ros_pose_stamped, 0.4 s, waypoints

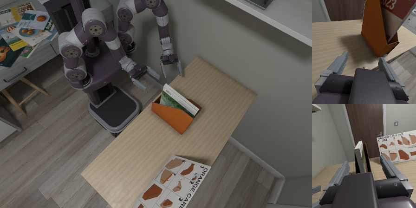R 417 19 256, 100 -3 5, -3 -100 0, 94. L 432 219 139, 74 -49 -47, -55 -84 1, 94. Base. Camera 717 -399 1013, -23 40 -89, 76 64 9
right_pose: {position: {x: 0.4174, y: 0.0186, z: 0.2560}, orientation: {x: 0.689, y: -0.008, z: 0.725, w: 0.010}}
right_gripper: {position: 0.0940}
left_pose: {position: {x: 0.4318, y: 0.2194, z: 0.1387}, orientation: {x: 0.821, y: -0.243, z: 0.495, w: 0.151}}
left_gripper: {position: 0.0940}
base: {forward: 0.0000, left: 0.0000, turn_left: 0.000}

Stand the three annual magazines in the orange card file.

finished: true
